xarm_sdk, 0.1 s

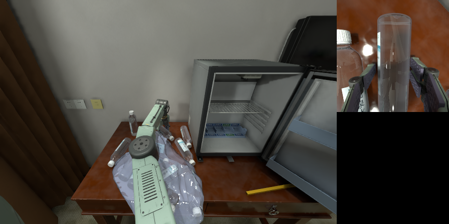R 840 440 32, 19 10 -98, 91 -39 13, 64. Base. Camera 235 45 587, 76 44 -48, 50 -87 0
arm.set_servo_cartesian([839.9, 439.5, 32.1, 172.2, -9.7, 68.2])
arm.set_gripper_position(452)
base.move(0.0, 0.0, 0.0)

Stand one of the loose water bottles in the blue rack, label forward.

arm.set_servo_cartesian([839.9, 439.5, 33.1, 172.2, -9.7, 68.2])
arm.set_gripper_position(324)
base.move(0.0, -0.2, 0.0)
